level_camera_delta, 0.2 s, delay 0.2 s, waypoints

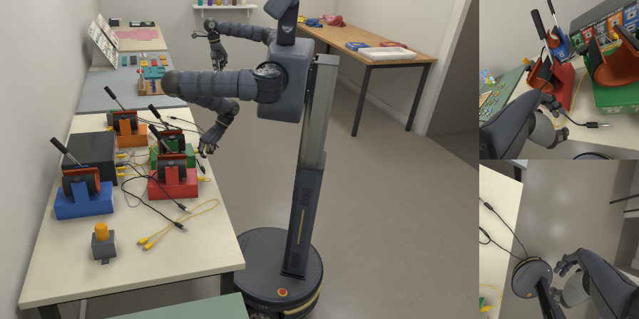R -98 579 1837, 7 74 -67, 33 62 71, 28, tips 15 25 124, 24 68 126, 6 68 125, -10 40 66, -22 39 60. L -111 796 1351, -5 100 4, 72 1 69, 26, tips 15 -26 124, 24 -67 125, 6 -67 125, -10 -40 66, -22 -39 60. Base. Camera 1711, 2 52 85, 100 -4 0

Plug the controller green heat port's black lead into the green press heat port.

R501500500500500500500t500499500i500499500m500500499r500500500l500500500 L501512513499533507501t500500500i500499500m500500500r500500499l500500500 B500500500
